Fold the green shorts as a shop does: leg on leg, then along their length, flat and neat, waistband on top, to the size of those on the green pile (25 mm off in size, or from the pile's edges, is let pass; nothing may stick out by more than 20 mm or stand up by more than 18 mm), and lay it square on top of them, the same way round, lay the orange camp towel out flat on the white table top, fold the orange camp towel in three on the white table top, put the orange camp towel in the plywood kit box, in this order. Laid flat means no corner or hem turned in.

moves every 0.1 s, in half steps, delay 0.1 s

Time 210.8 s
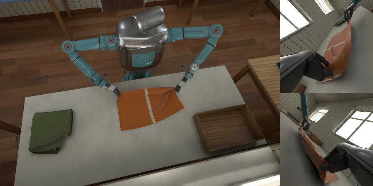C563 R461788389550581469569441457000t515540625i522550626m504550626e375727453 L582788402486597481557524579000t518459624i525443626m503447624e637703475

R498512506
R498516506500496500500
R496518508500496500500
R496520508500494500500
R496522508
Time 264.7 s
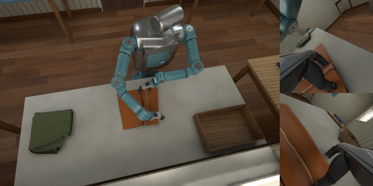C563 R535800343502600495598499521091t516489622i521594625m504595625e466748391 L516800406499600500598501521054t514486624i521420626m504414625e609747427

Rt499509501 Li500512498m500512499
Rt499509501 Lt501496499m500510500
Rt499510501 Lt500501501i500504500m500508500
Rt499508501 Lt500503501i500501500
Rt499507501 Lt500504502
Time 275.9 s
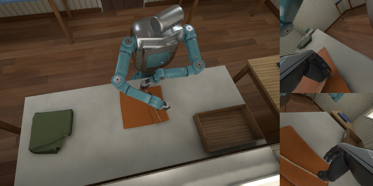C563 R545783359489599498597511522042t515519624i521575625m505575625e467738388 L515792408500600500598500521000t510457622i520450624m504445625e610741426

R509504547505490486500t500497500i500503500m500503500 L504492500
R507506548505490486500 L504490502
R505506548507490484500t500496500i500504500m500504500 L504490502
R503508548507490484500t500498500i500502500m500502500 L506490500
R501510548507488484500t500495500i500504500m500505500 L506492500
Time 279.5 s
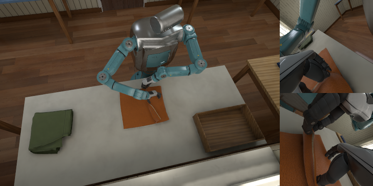C563 R533797382525596485584486553069t515505624i521589625m504589625e439751404 L517787408500600500598500521000t510457622i520450624m504445625e612739426

R504502466490506495500 L492510500
R508500466492506496500e504496494 L490510497
R508500466492508496500 L492508498
R508500464492508496500 L494508500
R506500466492506496500 L494506500
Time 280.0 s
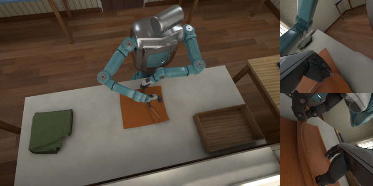C563 R535797373528593475586487549069t515505624i521589625m504589625e439751403 L515789408500600500598500521000t510457622i520450624m504445625e610740425

R506500472494506496500 L496504500
R505500482496504498500 L496502500
R503500490 L498502500
hold
hold
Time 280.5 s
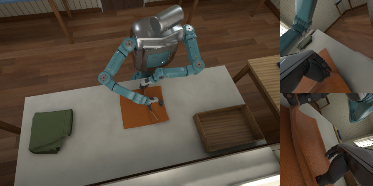C563 R536797366529591470588487546069t515505624i521589625m504589625e441752403 L514790408500600500598500521000t510457622i520450624m504445625e609741425

hold
hold
R500500496
R501500490500502498500
R501500480 L498500500500500498500
R499500474500504498500 L496500500
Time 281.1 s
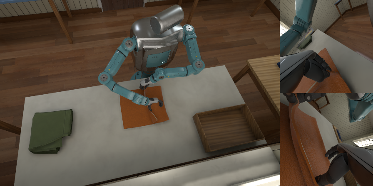C563 R536797365530591470588486545069t515505624i521589625m504589625e441752402 L514790408500600500598500521000t510457622i520450624m504445625e609741425

R500498470500504498500 L494502498502500496500
R500498468500504496500 L494502498
R500500468500504496500 L492502500500500496500
R500500468502504496500 L492502500
R500500468502504498500 L492504500500500496500
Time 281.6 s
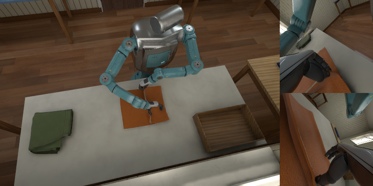C563 R536797357531590469589484542069t515505624i521589625m504589625e444753401 L513791407503600501598497521000t510457622i520450624m504445625e606740425

R500498468502504498500 L494504498
R500498470502504498500 L494504498500500496500
R500498470502504498500 L494504500502500496500
R498498468502504498500 L494504500502500496500
R498498468502504498500 L494504498
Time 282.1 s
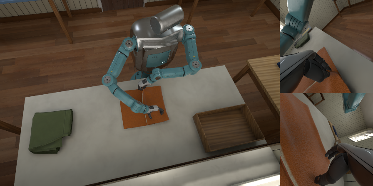C563 R536796349532590470590481539069t515505624i521589625m504589625e448754399 L511792407506600502598493521000t510457622i520450624m504445625e603740424

R496500468504504498500 L494506500500500496500
R494500468504504498500 L494508500500500496500
R494498470504504498500 L494508498500500496500
R492498468506504498500 L494508498500500496500
R490498469508504500500 L494508500e488514503
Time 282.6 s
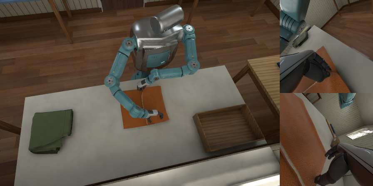C563 R535796340532591473591478535069t515505624i521589625m504589625e453754397 L510794406510600502597490521000t510457622i520450624m504445625e599740424

R488500469508504500500 L494510500500500496500e490524505
R488498471508504500500 L496510500e488512501
R485498473508504500500 L496510500500500496500e490504499
R483494475508504502500 L496508498
R485494479508504502500 L498506500
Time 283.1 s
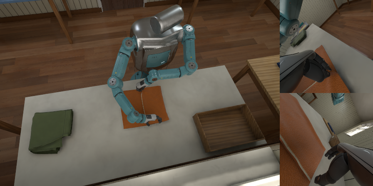C563 R531796333531593479592475530069t515505624i521589625m504589625e459752394 L508796406513599503597487521000t510457622i520450624m504445625e596743425

R489496485508504500500 L500504500500500498500
R491496489 L500504500
hold
hold
hold
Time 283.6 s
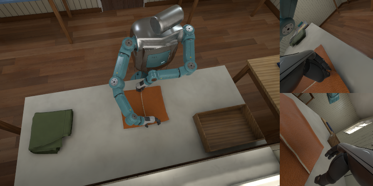C563 R529794330531593482593474527069t515505624i521589625m504589625e462750392 L508797406514599503597486521000t510457622i520450624m504445625e595743425

R500500500 L498500500t508478490i499514493m501510495
R498498500 L496500500t507489496i500506497m501505497
R498494500 L496500500t505505501i500494500m500497499
R498490500t500501500i500499500m500499500 L496498500t504507502i499493501m500498500
R498488500 L496498498t505514503i499486502m500492500
R496486500m499500500 Lt505510502i499491501m500496500
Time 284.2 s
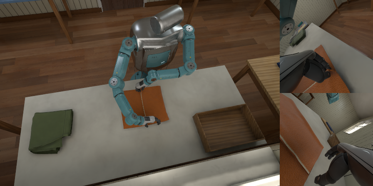C563 R528793330531594482593475527069t515505624i521589625m504589625e462750392 L508797406514599503597486521001t512460623i521445624m504443625e595743425

R496484500m500499500 L498500500t502510500i500491500m500493500
R496482500t500502500i500498500m500498500 L496500500t500502500i500499500m500499500
R494480500t500505500i500496500 L496500500t499505500i500496500m500494500
R490478501t500502500i500498500m500498500 L496498500t499502500i500498500m500497500
R490476503t500504500i500497500 L498494500t499504500i500495500m500494500
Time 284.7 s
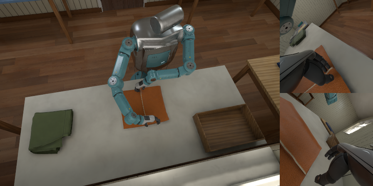C563 R527789330531594482593475527065t516507624i521587625m504587625e460748392 L507797406514599503597486521021t516472625i521435625m504436625e594743425

R488476503t500501500i500499500m500498500 L498490498t500502500i500498500m500498500
R486476501 L496484498t500503500i500497500m500497500
R486478503502500502500i500499500m500497500 L496478500
R486480507504502504500m500498500 L496470500t500502500i500498500m500498500
R483484511504504508500t499502500i500498500m500498500 L496464500t500502500i500498500m500498500
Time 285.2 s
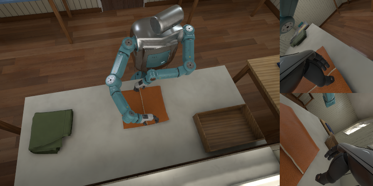C563 R524783331530594483593475527060t516509624i521584625m504585625e457745392 L506794406514599503597486521031t515476624i521430625m504430625e593741424

R477484517503506510500t500504500i500497500 L498462498t500502500i500498500m500498500
R475484523505506512500t500501500i500499500 L498462498t500502500
R483490517 L500476500
R494496508502502504500 L500490500
hold
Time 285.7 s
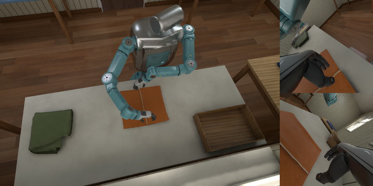C563 R518779335522596485596482522056t515511624i521582625m504583625e450742394 L505785406514599503597486521035t515478624i521428625m504428625e592737424

hold
hold
R498500502 L506496500500498500500
R496498504m500499500 L512492503500496502500
R492496508502500502500 L520486503500494504500
R489496511502502504500m499500500 L528482504500492504500t500501500i500499500m500499500
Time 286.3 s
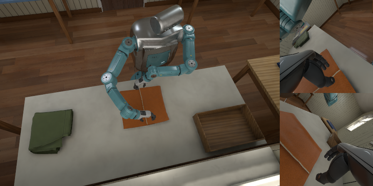C563 R518779336521597485596483521057t515511624i521582625m504583625e449742395 L507784406513599503597487522036t515478624i521428625m504428625e594737423

R487494515502502506500t500501500i500499500m500499500 L540476502498490506500e550482501
R485494519504504506500m500499500 L548472501498488506500e560472503
R485492525504504508500t500505500i500497500 L556470497498486508500e568474506
R484494529503504510500t500502500i500499500m500498500 L562470495498484508500t500501500
R486494533505504510500t500505500i500497500 L565472492498482508500
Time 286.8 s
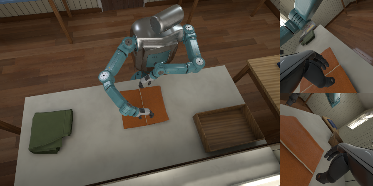C563 R514777340515598486597487519054t515512624i521581625m504582625e444740397 L517777406507600502595493532037t515479624i521427625m504427625e608732424

R486492535505504510500t499500500i500499500 L567476490498482508500i500499500m500499500
R488492537505504510500 L567484488498482506500
R490494540505506510500t500499500 L569490486500480506500
R492498540506506508500m500499500 L575494480500476502500
R492500542506506506500t500502500i500498500m500497500 L584498473500474500500
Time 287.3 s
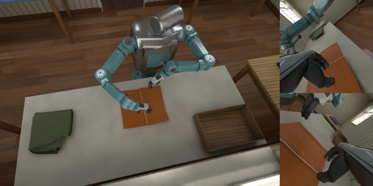C563 R510776350505599490599496514050t515514624i521579625m504580625e438738400 L535772403500600500588500548039t515480624i521426625m504426625e626732430

R495500546506506504500t500505500i500497500m500498500 L590498465500472500500
R499500550506506502500t500502500i500498500m500498500 L594498459500472500500
R505500554506506500500t500505500i500497500m500498500 L593496451500472498500e550490537
R509502557506506500500t501511498i500493499m500495499 L589498445502472498500e538490530
R515502557506506500500t500501500i500499500m500499500 L579498440500470500500e527494521
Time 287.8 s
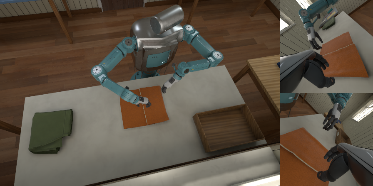C563 R510775363501600494600499508044t515518624i521577625m504577625e431736405 L558771393500600500573500568039t515480624i521426625m504426625e642731439

R519504553506508500500t500506499i500495500m500497500 L568500436500470500500e513498511
R523502547506508500500t499496501i500501501m500499501 L548500431500472500500e496496498
R526502541506508500500m500499500 L532500430498474500500
R530504536504506500500i500502500 L522502425498474500500
R536504530502508498500t500498500 L518504421498474500500
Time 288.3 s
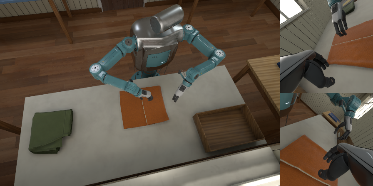C563 R515776376500600499600500501037t515521624i521573626m504574625e429736408 L574771376499600500554500584039t515480624i521426625m504426625e644730441

R545506526500508496500 L516506419498474500500
R551508527500508496500 L514508421496476500500
R543506522500506498500 L511508437496482500500
R531504516 L508506456496488500500
R525502511e525544491 L506504468498492500500
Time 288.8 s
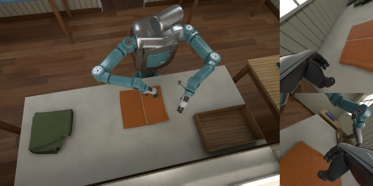C563 R526778383502600500600498494039t515520624i521574625m504574625e433738404 L578772356499600499534501594039t515480624i521426625m504426625e635731434

R526502509e538594498 L506502470498492500500
R528502510498498500500e568640508 L506504468498492500500
R522504507498504498500e589654525 L506504464498490500500
R526508509500510498500e591626527 L511508449498486500500
R535510512502510500500e593590523 L512510433498482500500
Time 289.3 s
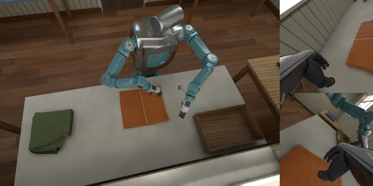C563 R533778386503600499600497494039t515520624i521574625m504574625e447764405 L580773347499600498526502596039t515480624i521426625m504426625e629731431

R542508510500506500500e583560515 L512510433498484500500
R538506510e565540514 L511506445498486500500
R528504508500502500500e544524508 L508506462498490500500
R518502505e528514506 L503504474498494500500
hold
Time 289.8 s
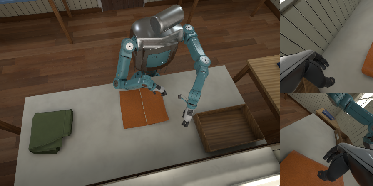C563 R542780389504600500599496488039t515520624i521574625m504574625e466779410 L583775333499600497514503599039t515480624i521426625m504426625e614731425

L500500496
hold
hold
hold
B500498496
B498494484
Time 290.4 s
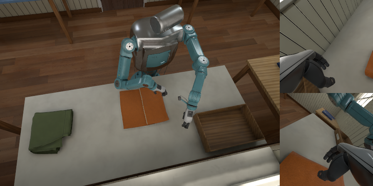C563 R543780389504600500599496488039t515520624i521574625m504574625e467780410 L583776331499600497513504599039t515480624i521426625m504426625e612731425

B496489469
B495484454
R498500500 B494480443
B493477436
B492475432
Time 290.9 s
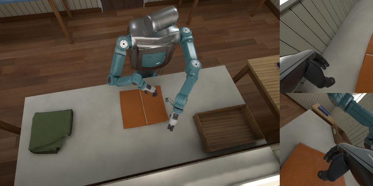C563 R520780388504600499597496475039t515520624i521574625m504574625e448780419 L552776326498600497526504596039t515480624i521426625m504426625e593731415

B492476431
B492477435
B493480443
B495484453
B497488466
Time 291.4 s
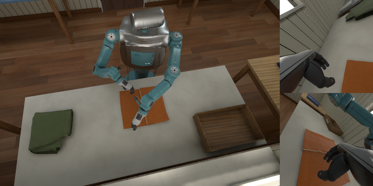C563 R478780396504600498587496451039t515520624i521574625m504574625e416780444 L494776327498600497549503587039t515480624i521426625m504426625e556731403

B498493481
hold
hold
hold
hold
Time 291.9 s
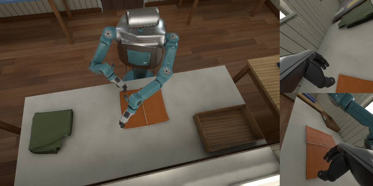C563 R468780400504600498584496446039t515520624i521574625m504574625e409780451 L479776330498600497555504584039t515480624i521426625m504426625e546731401

hold
hold
hold
R500506500 L500508500
R502514500 L502518502t500501500m500499500
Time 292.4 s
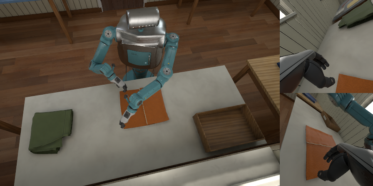C563 R468780399504600498584496446039t515520624i521574625m504574625e409780451 L479776330498600497555504583039t515480624i521426625m504426625e546731401

R502524498 L504530504500502500500
R502530498500502500500t500499500i500501500m500501500 L504536504t500502500i500499500
R502532498 L504540504500502500500
R504532498m500501500 L504542504500502500500i500499500m500499500
R504532498500502502500t500499500i500501500m500501500 L504542504i500499500
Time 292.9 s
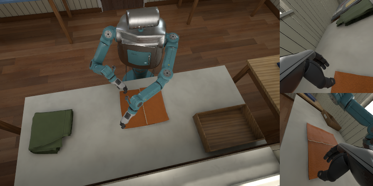C563 R468787399504600498583496445041t515519624i521575625m504575625e409782455 L479785331497600497556504583041t514481624i521425625m504425625e547735401

R504532498t500499500i500501500m500501500 L504542504500502500500t501501500i500499500
R504532498 L504540504500502500500
R504532498500502500500t500499500i500501500 L504540504500502498500i500499500m500499500
R502526498 L504532504
R502518500 L502524504500502500500
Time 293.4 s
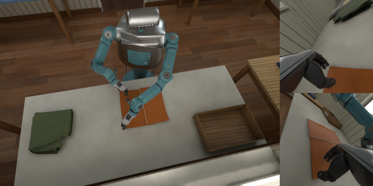C563 R469796399503600499582497443043t515518624i521576625m504576625e410785459 L481795332498600497558503582043t515482624i521424625m504424625e548741402

R500510500
L500504500
R500500500
hold
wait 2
R500504500 L500504500
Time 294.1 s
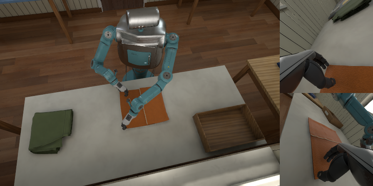C563 R470798399503600498582497443043t515518624i521576625m504576625e410786460 L481798332498600497558503581044t515482624i521424625m504423625e548743402

R500510500 L500510500
R500514500 L500514500
R500514500 L500512500
R500512500 L500512500
R500512500 L500512500
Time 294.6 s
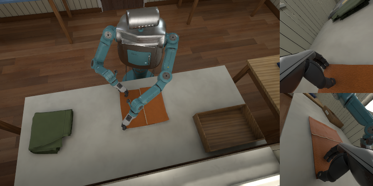C563 R470800399503600498582497443043t515518624i521576625m504576625e411787461 L481800332498600497558503581044t515482624i521424625m504423625e548744403

hold
R498506500500500500500t501500500
R500506498t501506500i500496500m500498500 Lt500494500i500504500m500502500
Rt501513498i499492499m500496499 L502508502t501486498i500509499m500505499
R502506498t502524495i499485497m500492498 Lt502476495i500515497m500508498
R504506498t503530491i499481495m500489497 L504508502t503470491i499519495m500511497
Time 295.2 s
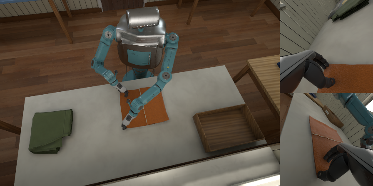C563 R470801398503600498582497443037t515521624i521573625m504574625e411787462 L481801333498600497558503581038t515479624i521427625m504425625e548744403

R504504496t502521493 L504506502t502478493m500509498
Rt501508498i500493498m500493499 L504504502498500500500t500491498i500506499m500506500
R502500498498500498500t500499501i500497500m500498501 L504502502t499505503i500499501
R504500498t500497502i500498501 L504502504t499507504i500498502m500500502
Rt499494503i500500501m500501502 L504502504500500502500t499509503i500496502m500499501
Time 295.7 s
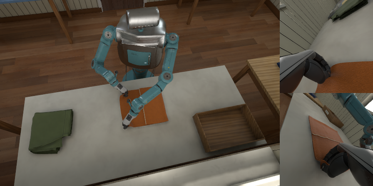C563 R470801398503600498582496443005t517542619i520561623m504563623e411787462 L481801333498600496558504581000t517455619i521443622m504437623e550745403

R504502496t499490504i501503502m500502502 L504502504t499511503i501494502m500498501
Rt499488504i501506502m500503502 Lt499513503i501493502m500498501
R502502496t499491503i501504502m500501502 L502504502t499510503i501496502m500500502
R502504498500500500500t499492502 L504504504t499509503i500497502
R502506498t500496501i500499500m500498500 L504506504500500500500t500505502i500500501e510496497
